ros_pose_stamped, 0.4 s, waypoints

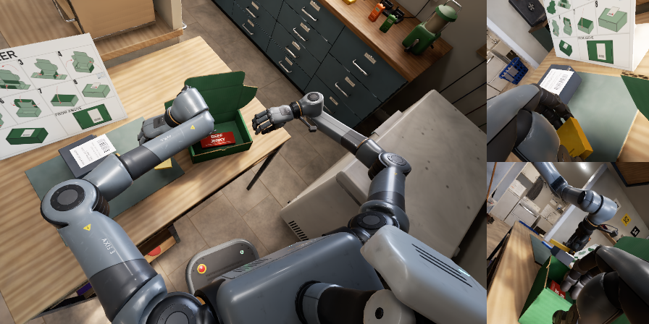R 545 -217 899, 3 54 -84, 5 84 54, 26, tips 17 25 123, 25 68 124, 6 68 125, -14 68 121. L 592 155 925, -3 0 -100, -17 -99 0, 48, tips 17 -14 124, 26 -79 125, 6 -78 125, -15 -77 120. Base. Camera 172 162 1645, 32 -32 -89, -35 -91 20
right_pose: {position: {x: 0.5451, y: -0.2172, z: 0.8987}, orientation: {x: 0.027, y: 0.959, z: 0.281, w: 0.009}}
right_gripper: {position: 0.0261}
right_thumb: {thumb_x: 0.0170, thumb_y: 0.0254, thumb_z: 0.1232}
right_index: {index_x: 0.0254, index_y: 0.0681, index_z: 0.1243}
right_middle: {middle_x: 0.0056, middle_y: 0.0678, middle_z: 0.1246}
right_ring: {ring_x: -0.0145, ring_y: 0.0683, ring_z: 0.1211}
left_pose: {position: {x: 0.5917, y: 0.1549, z: 0.9250}, orientation: {x: -0.996, y: 0.086, z: 0.013, w: 0.001}}
left_gripper: {position: 0.0481}
left_thumb: {thumb_x: 0.0169, thumb_y: -0.0142, thumb_z: 0.1238}
left_index: {index_x: 0.0265, index_y: -0.0792, index_z: 0.1247}
left_middle: {middle_x: 0.0056, middle_y: -0.0782, middle_z: 0.1251}
left_ring: {ring_x: -0.0153, ring_y: -0.0770, ring_z: 0.1205}
base: {forward: 0.0000, left: 0.0000, turn_left: 0.000}

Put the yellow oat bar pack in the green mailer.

right_pose: {position: {x: 0.5448, y: -0.2170, z: 0.8991}, orientation: {x: 0.027, y: 0.959, z: 0.281, w: 0.009}}
right_thumb: {thumb_x: 0.0170, thumb_y: 0.0249, thumb_z: 0.1233}
right_index: {index_x: 0.0253, index_y: 0.0683, index_z: 0.1243}
right_middle: {middle_x: 0.0056, middle_y: 0.0681, middle_z: 0.1246}
right_ring: {ring_x: -0.0149, ring_y: 0.0689, ring_z: 0.1212}
left_pose: {position: {x: 0.5922, y: -0.0050, z: 0.9096}, orientation: {x: -1.000, y: 0.002, z: 0.004, w: -0.002}}
left_gripper: {position: 0.0336}
left_thumb: {thumb_x: 0.0177, thumb_y: -0.0332, thumb_z: 0.1208}
left_index: {index_x: 0.0265, index_y: -0.0722, index_z: 0.1237}
left_middle: {middle_x: 0.0056, middle_y: -0.0672, middle_z: 0.1228}
left_ring: {ring_x: -0.0153, ring_y: -0.0740, ring_z: 0.1205}
